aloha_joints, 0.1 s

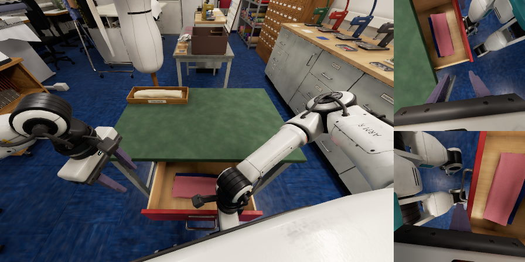R joints 76 35 -120 135 -117 67 31, 185 -115 721, -17 5 -98, 95 -26 -18, 0. L joints 71 48 -70 124 -93 96 141, 357 153 884, -3 -12 -99, -92 38 -2, 60. Torso joints 322. Base. Head -14 49. Camera 146 -19 1288, 64 -16 -75, -25 -97 0
[1.245, 0.841, -1.220, 2.171, -1.629, 1.673, 2.470, 0.47, 1.331, 0.603, -2.093, 2.350, -2.040, 1.173, 0.546, 0.00, 0.322, 0.000, 0.000, 0.000, -0.250, 0.851]

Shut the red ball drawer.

[1.245, 0.841, -1.220, 2.171, -1.629, 1.673, 2.470, 0.47, 1.332, 0.596, -2.098, 2.359, -2.087, 1.197, 0.578, 0.00, 0.322, 0.000, 0.000, 0.000, -0.250, 0.850]
